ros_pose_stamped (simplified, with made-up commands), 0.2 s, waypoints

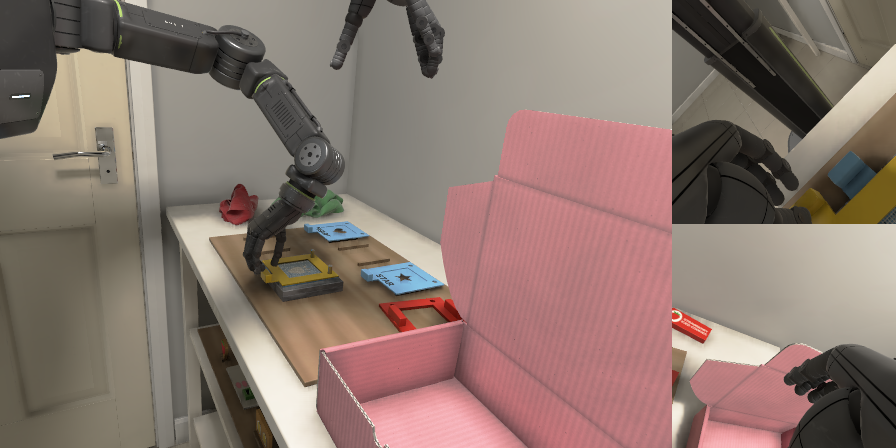R 575 7 1271, 0 0 -100, 100 0 0, 81, tips 13 -10 103, 18 89 104, 3 90 105, -11 90 102, -24 88 86. L 416 218 928, 7 4 -100, 91 42 8, 13, tips 15 -29 105, 19 -55 104, 2 -54 104, -11 -66 102, -24 -67 92. Base. Camera 549 -515 1262, -2 95 -33, 100 5 7
right_pose: {position: {x: 0.5753, y: 0.0072, z: 1.2708}, orientation: {x: -0.707, y: -0.707, z: 0.001, w: 0.000}}
right_gripper: {position: 0.0806}
right_thumb: {thumb_x: 0.0125, thumb_y: -0.0104, thumb_z: 0.1033}
right_index: {index_x: 0.0177, index_y: 0.0890, index_z: 0.1043}
right_middle: {middle_x: 0.0033, middle_y: 0.0896, middle_z: 0.1053}
right_ring: {ring_x: -0.0105, ring_y: 0.0899, ring_z: 0.1022}
right_little: {little_x: -0.0237, little_y: 0.0878, little_z: 0.0858}
left_pose: {position: {x: 0.4164, y: 0.2182, z: 0.9284}, orientation: {x: 0.539, y: 0.841, z: 0.036, w: 0.020}}
left_gripper: {position: 0.0127}
left_thumb: {thumb_x: 0.0147, thumb_y: -0.0294, thumb_z: 0.1048}
left_index: {index_x: 0.0189, index_y: -0.0553, index_z: 0.1039}
left_middle: {middle_x: 0.0022, middle_y: -0.0540, middle_z: 0.1041}
left_ring: {ring_x: -0.0108, ring_y: -0.0655, ring_z: 0.1025}
left_little: {little_x: -0.0236, little_y: -0.0673, little_z: 0.0921}
base: {forward: 0.0000, left: 0.0000, turn_left: 0.000}

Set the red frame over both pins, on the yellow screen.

right_pose: {position: {x: 0.5753, y: 0.0063, z: 1.2706}, orientation: {x: -0.707, y: -0.707, z: 0.001, w: 0.000}}
left_pose: {position: {x: 0.4288, y: 0.2143, z: 0.9446}, orientation: {x: 0.464, y: 0.885, z: 0.033, w: 0.015}}
left_gripper: {position: 0.0319}
left_thumb: {thumb_x: 0.0138, thumb_y: -0.0178, thumb_z: 0.1050}
left_index: {index_x: 0.0179, index_y: -0.0643, index_z: 0.1049}
left_middle: {middle_x: 0.0032, middle_y: -0.0610, middle_z: 0.1051}
left_ring: {ring_x: -0.0108, ring_y: -0.0705, ring_z: 0.1025}
left_little: {little_x: -0.0225, little_y: -0.0720, little_z: 0.0921}
base: {forward: 0.0001, left: -0.0003, turn_left: 0.000}
